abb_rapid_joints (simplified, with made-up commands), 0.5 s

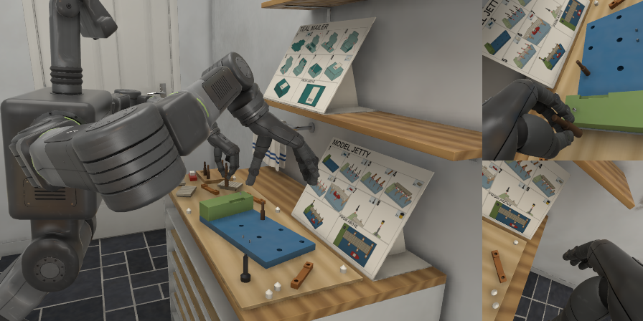R joints 115 61 -88 123 -104 84 -117, 449 -227 1054, 0 0 -100, 100 0 0, 96, tips 15 -12 123, 21 106 124, 4 106 125, -13 107 122, -28 104 102. L joints 83 83 -84 122 81 -49 8, 420 305 894, 0 0 -100, -84 54 0, 1, tips 14 -38 124, 25 -59 126, 6 -49 125, -10 -43 55, -22 -42 50. Torso joints 246. Base. Camera 242 -919 1295, 18 95 -27, 98 -18 0
T_ROB_R: MoveAbsJ [115.0,61.1,-87.9,123.2,-103.6,84.0,-117.3], v10, fine, tool0;
T_ROB_R: g_MoveTo 96.0;
T_ROB_R: Set_thumb [15.0,-12.0,123.1];
T_ROB_R: Set_index [21.1,105.6,124.2];
T_ROB_R: Set_middle [4.0,106.3,125.3];
T_ROB_R: Set_ring [-12.5,106.7,121.6];
T_ROB_R: Set_little [-28.1,104.4,102.2];
T_ROB_L: MoveAbsJ [83.1,83.0,-84.3,121.7,80.6,-49.1,7.9], v10, fine, tool0;
T_ROB_L: g_MoveTo 1.2;
T_ROB_L: Set_thumb [14.0,-37.7,124.2];
T_ROB_L: Set_index [25.2,-58.7,126.0];
T_ROB_L: Set_middle [5.7,-49.0,124.6];
T_ROB_L: Set_ring [-9.9,-43.5,55.4];
T_ROB_L: Set_little [-21.8,-42.0,50.5];
Set_torso [246.3];
Set_base [0.0,0.0,0.0];

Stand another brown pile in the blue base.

T_ROB_R: MoveAbsJ [115.0,61.1,-87.8,123.2,-103.5,84.0,-117.3], v10, fine, tool0;
T_ROB_L: MoveAbsJ [84.8,61.8,-90.6,120.2,71.7,-48.2,15.4], v300, fine, tool0;
T_ROB_L: g_MoveTo 0.0;
T_ROB_L: Set_thumb [18.0,-46.7,121.2];
T_ROB_L: Set_index [22.7,-49.3,122.9];
T_ROB_L: Set_middle [5.8,-49.3,124.8];
T_ROB_L: Set_ring [-10.3,-43.1,55.5];
T_ROB_L: Set_little [-21.2,-41.7,50.8];
Set_base [-0.1,-0.1,0.0];
